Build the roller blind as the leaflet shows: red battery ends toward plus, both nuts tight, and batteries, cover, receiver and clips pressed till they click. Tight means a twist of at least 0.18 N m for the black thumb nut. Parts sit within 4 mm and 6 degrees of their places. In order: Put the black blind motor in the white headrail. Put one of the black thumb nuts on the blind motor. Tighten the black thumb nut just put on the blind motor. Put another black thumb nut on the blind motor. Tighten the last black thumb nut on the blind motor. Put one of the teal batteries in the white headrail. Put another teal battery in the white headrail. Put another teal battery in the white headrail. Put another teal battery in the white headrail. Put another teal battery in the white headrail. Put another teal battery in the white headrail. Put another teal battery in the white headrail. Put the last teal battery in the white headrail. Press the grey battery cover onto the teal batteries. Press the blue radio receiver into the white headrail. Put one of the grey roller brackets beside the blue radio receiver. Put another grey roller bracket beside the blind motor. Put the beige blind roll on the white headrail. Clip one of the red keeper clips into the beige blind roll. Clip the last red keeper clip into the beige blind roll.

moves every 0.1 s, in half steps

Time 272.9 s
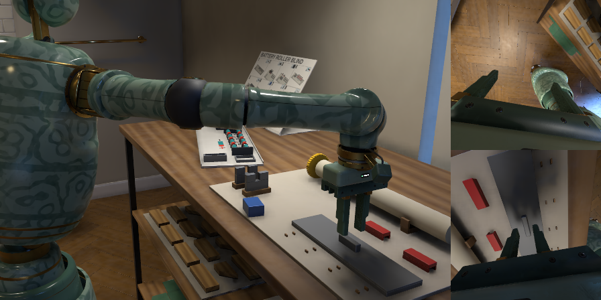C517 R559597442500600501410501457028e487538449 L343580647500600500581500441110e275541627

R498516499
R498534499
R500538500
R500528500
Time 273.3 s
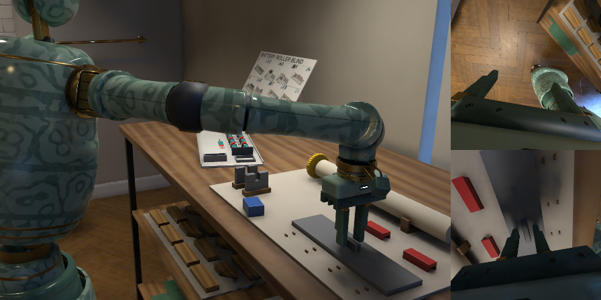C517 R559603442500600501410501457028e487539449 L343580646500600500581500441110e275541627

R499514502
hold
hold
hold
R500500500500500500471
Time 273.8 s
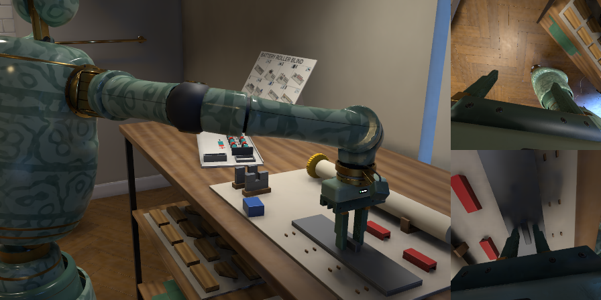C517 R559604443501600501410501457028e487539449 L343580647500600500581500441110e275541627

hold
hold
hold
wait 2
R499478502
